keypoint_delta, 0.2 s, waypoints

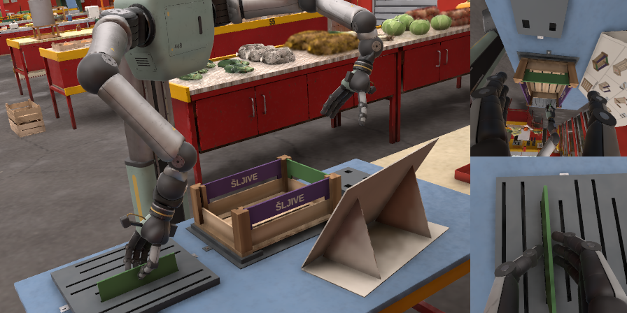R -307 681 1126, -45 87 -22, -54 -8 84, 13, tips 0 -16 145, 23 14 147, 0 15 146, -23 15 146. L 307 470 1603, -43 86 -28, 56 1 -83, 126, tips 0 76 145, 23 -74 147, 0 -74 147, -23 -74 147. Base. Camera 722, -3 34 94, 100 10 0

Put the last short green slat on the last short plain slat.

R500500500495499508505500492t500505500i500495500m500495500r500496500 L500500500t500500500m500500500r500500500 B500500500
